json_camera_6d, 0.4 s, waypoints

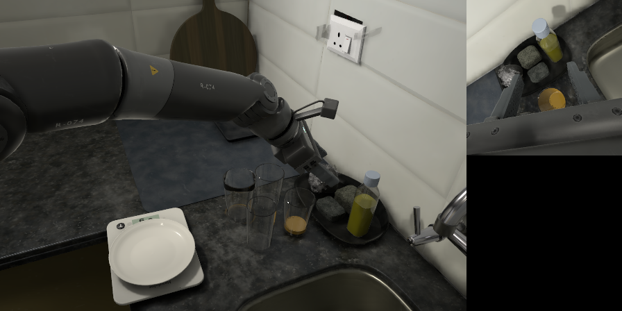R 178 20 746, 67 49 55, 12 67 -73, 66. Camera 1488, 1 -81 -58
{"arm": {"position": [0.178, 0.020, 0.746], "rotation": [0.730, -0.560, -0.392, 0.118, 0.668, -0.735], "gripper": 0.066}}

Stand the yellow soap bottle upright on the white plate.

{"arm": {"position": [0.233, 0.022, 0.746], "rotation": [0.695, -0.677, -0.241, 0.289, 0.570, -0.769], "gripper": 0.066}}
